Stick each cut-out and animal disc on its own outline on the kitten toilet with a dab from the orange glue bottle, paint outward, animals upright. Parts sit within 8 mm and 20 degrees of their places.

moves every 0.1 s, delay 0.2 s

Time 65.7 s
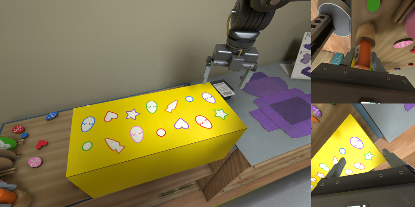C546 R558586347500600500598500481110e610505316 L383645277548586516469500595056e342554211 E482547

L500500500
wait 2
L500495500
L500488500
L500473501
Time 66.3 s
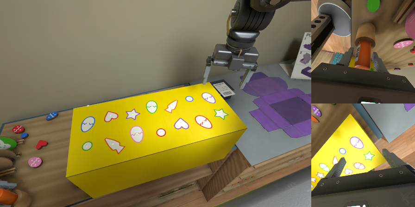C546 R558586347500600500598500481110e610505316 L383645276548586516469500595056e342554211 E482547

L498462499499500501500
L490463495498500505500
L479476490496500511490
L464505484494501518500
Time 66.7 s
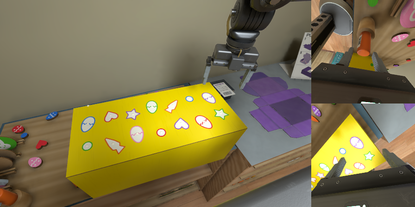C546 R558586347500600500598500481110e610505316 L381632276546588515469500595056e343551207 E482547

L454532481493501522500
L460547483493501519500
L473548488495501513500
L487537494
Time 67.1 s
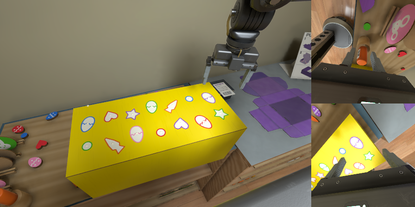C546 R558585347500600500598500481110e610505316 L366640269522597507470500595046e342551208 E482547

L496522497
L500508499500500501500
hold
L500500500
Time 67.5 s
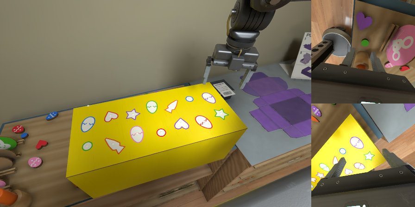C546 R558585347500600500598500481110e610505316 L363651268517598505470500596046e342554211 E482547

hold
hold
L499503501500495500500
L497507503500491500500
L497516503500491500500
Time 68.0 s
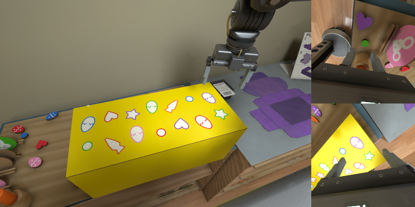C546 R558586347500600500598500481110e610505316 L362651268517598505468500595046e342554211 E482547

L498524502500495500500
L499529500500497500500
L499528500
L500520500
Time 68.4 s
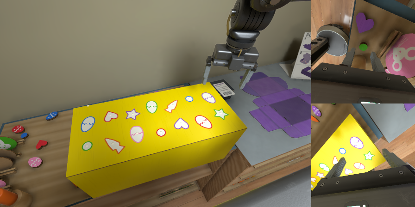C546 R558585347500600500598500481110e610505316 L362660269516598506460501592046e343557214 E482547

L500511500
L500504500
hold
hold
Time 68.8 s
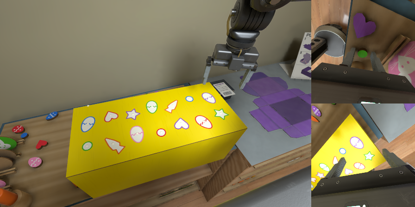C546 R558585347500600500598500481110e610505316 L361666269516598507460500591046e343559216 E482547

L500500500500500500478
hold
hold
hold
hold
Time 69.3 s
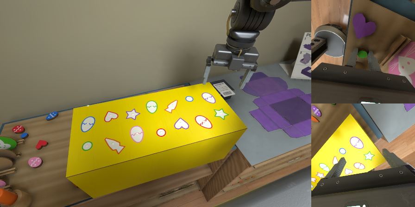C546 R558585347500600500598500481110e610505316 L361666269516598507460500591027e343560216 E482547

hold
L500494499500500500496
L500486499
L500470500
L501455500
L501443500
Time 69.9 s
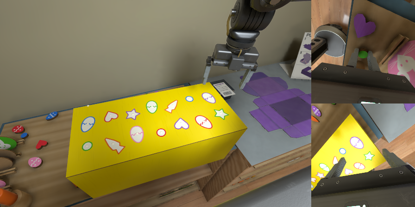C546 R558586347500600500598500481110e610505316 L361662269516598507460500591027e343558213 E482547

L504440501500501500500
L514439505500505500500
L526438510500510500500
L544438517499517500500e501468528
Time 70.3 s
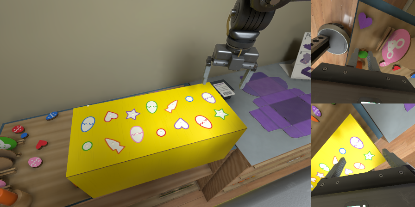C546 R558585347500600500598500481110e610505316 L362639269516598508460499592027e343552207 E482547

L559438523499523500500e506451545
L566437525499526500500e514438554
L568439524499526500500e523433554
L568447524499526499500e530439555
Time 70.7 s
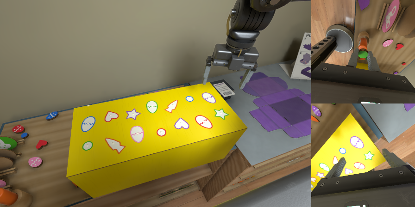C546 R558585347500600500598500481110e610505316 L381615276516599504485499599027e345534222 E482547

L567460523499525499500e534451555
L568476524499526499500e537465560
L568490525500526499500e541476562
L568498525500526499500e544486563
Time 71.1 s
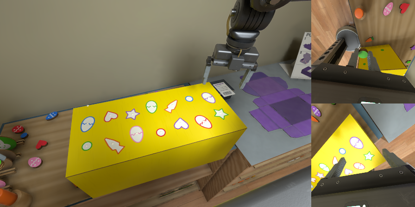C546 R558585347500600500598500481110e610505316 L408595286516599497520500598027e358513245 E482547

L568500525500526499500e548492562
L565501523500525499500e551495556
L559501521500522499500e551496548
L543504515500516499500e538499533
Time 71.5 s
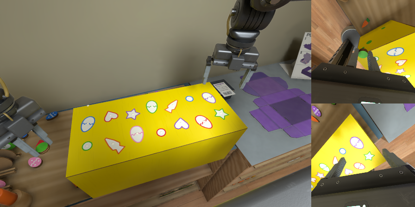C546 R558585347500600500598500481110e610505316 L434594295514599491554501584027e378508269 E482547

L525507509500510499500
L509506503
hold
hold
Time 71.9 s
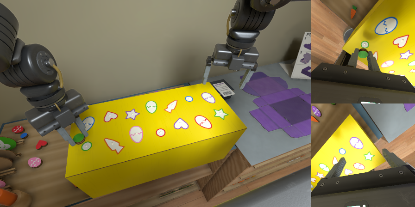C546 R558586347500600500598500481110e609505316 L449596301512598488569501572027e388509279 E482547

hold
hold
hold
L499504501
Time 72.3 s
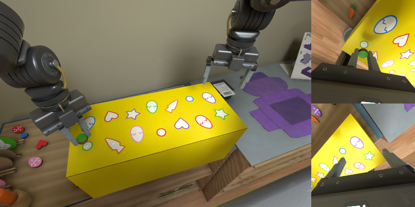C546 R558585347500600500598500481110e610505316 L450596301513598488569500572027e389509279 E482547

L499509502
L499518502
L500523502
L500521501
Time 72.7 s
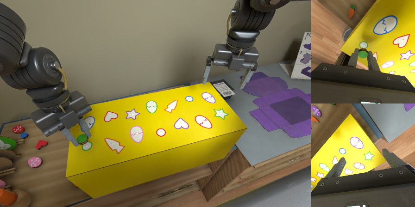C546 R558585347500600500598500481110e610505316 L450598302512598488569500572027e389511281 E482547

L500513500
L500506499
L500502499500500500510
hold
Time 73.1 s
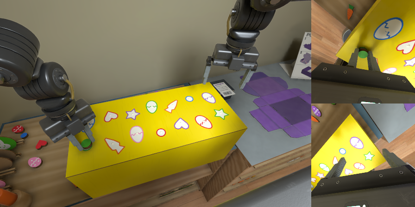C546 R558585347500600500598500481110e610505316 L450606302512598488569500572027e389516283 E482547

hold
hold
hold
hold
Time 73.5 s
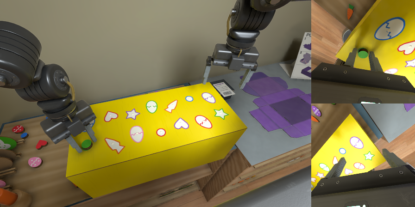C546 R558585347500600500598500481110e610505316 L450606302512598488570500572037e389516283 E482547

L497492500501499500500
L492486502501497500524
L477485509501489501500
L461489516501480502500
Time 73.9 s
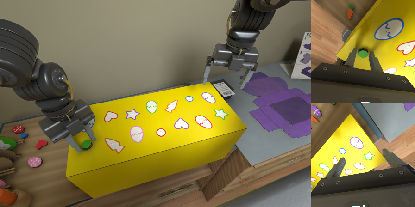C546 R558585347500600500598500481110e610505316 L448603302513599489568500573037e387514281 E482547

L444496522502472503500e471499475
L435504525502468504500
L431520527501466504500
L431537527501466504500
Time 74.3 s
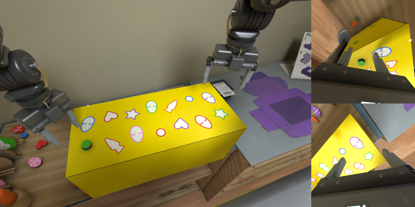C546 R558585347500600500598500481110e610505316 L428601311512599495538500592061e377514272 E482547

L429553528501466505500
L429561527500466505500e485540502
L430564526500466505500e491540506
L431563526500466505500
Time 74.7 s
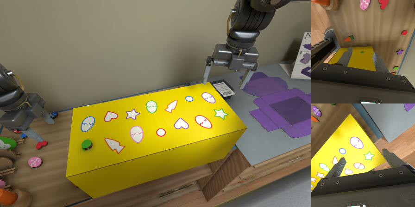C546 R558585347500600500598500481110e610505316 L400620322508600500491501600061e368528270 E482547

L433562525499467505500
L438557523499470504500
L456541517500478503500
L474525510500487503500
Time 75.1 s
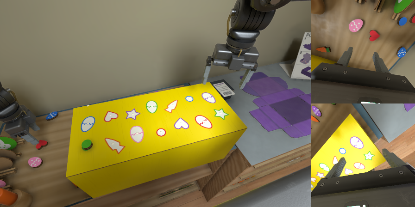C546 R558585347500600500598500481110e610505316 L373644331502600500448501586061e369546276 E482547

L490510505500494502500
hold
hold
hold
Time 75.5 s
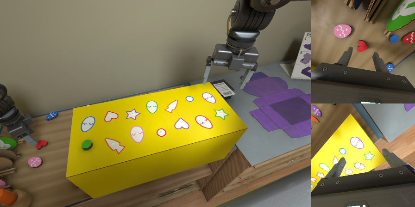C546 R558585347500600500598500481110e610505316 L366651334500600500438500578061e371553279 E482547

hold
L500504501
L500508502500499500500
L501517502500498500500
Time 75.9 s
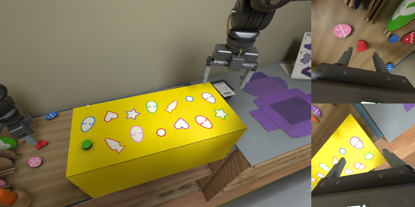C546 R558585347500600500598500481110e610505316 L366651334500600500438500578061e372553279 E482547

L500525502
L500530500
L500528500
L500520500
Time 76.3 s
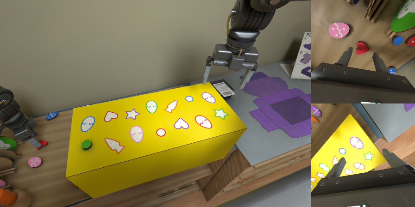C546 R558585347500600500598500481110e610505316 L366660335500600500436500577061e374560281 E482547

L500512500
hold
L500501500
hold
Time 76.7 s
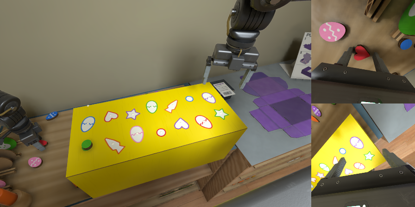C546 R558585347500600500598500481110e610505316 L366666335500600500436500577061e375565282 E482547

L500500500500500500479
hold
hold
hold
hold
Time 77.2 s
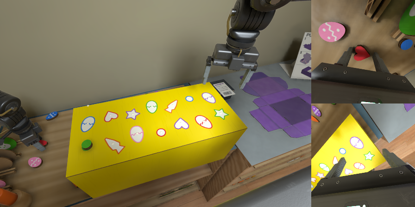C546 R558585347500600500598500481110e610505316 L366666335500600500436500577048e376565282 E482547

L500499500500500500494
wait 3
L500495500
L500487499
L501471499
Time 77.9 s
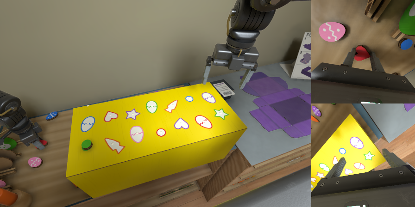C546 R558585347500600500598500481110e610505316 L366666335500600500436500577043e375564282 E482547

L504456499
L516444500
L532440499500501500500
L551439498500503499500e500457496
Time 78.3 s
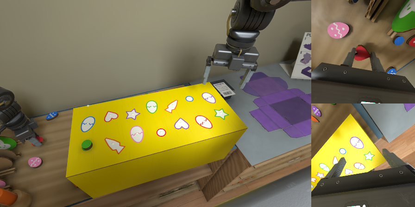C546 R558585347500600500598500481110e610505316 L367653335500600500436500577043e371553279 E482547

L563439497499503499500e508457501
L570439497499503500500e518455507
L572439498499504500500e526453510
L572439498499504499500e534446510
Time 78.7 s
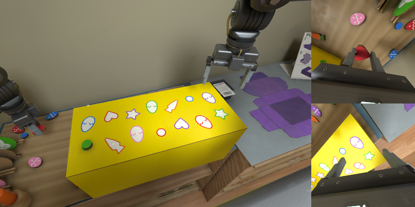C546 R558585347500600500598500481110e610505316 L388628334500600501439499579043e373535279 E482547

L572440497499503499500e540446509
L572447496499503500500e545450508
L573457496499504500500e546462510
L572475497499504499500e544479514
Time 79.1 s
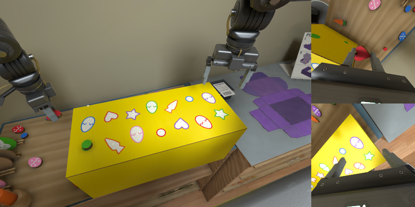C546 R558586347500600500598500481110e610505316 L416604333500600501443499582043e388514282 E482547

L571490498500503499500e543492517
L566498498500503499500e542498518
L560500498500503500500e540500516
L543504498e530503512
